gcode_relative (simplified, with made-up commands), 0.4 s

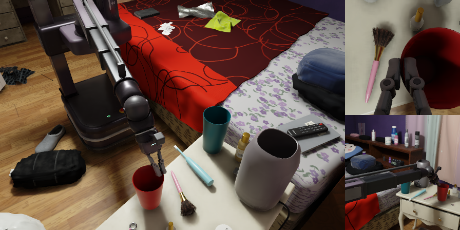R 1009 -159 147, 70 -5 -72, -1 -100 6, 4. Camera 1380 -371 761, -61 42 -68, 56 83 0

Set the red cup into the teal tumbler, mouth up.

G91 G1 X0.1 Y0.2 Z39.8 A0.0 B0.2 C0.0 S0.0
